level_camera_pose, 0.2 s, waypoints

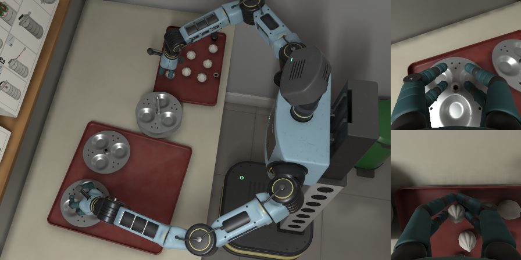R -77 1618 1050, -18 98 3, 15 0 99, 0, tips 19 -7 130, 19 7 130, -19 23 131, -19 -22 131. L -356 1573 507, -59 67 44, 60 0 80, 28, tips 19 22 131, 19 -22 131, -19 -23 131, -19 23 131. Base. Camera 2390, 2 90 44, 100 -3 0
R481904512482598503515500599000t500500500i500500500m500500500r500500500 L411893377441567544560500580028t500500500i500500500m500500500r500500500 B500500500

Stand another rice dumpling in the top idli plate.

R481899512481598502515500599000t500502499i500497499m500496499r500504499 Lt500500499i500500499m500500501 B501500500
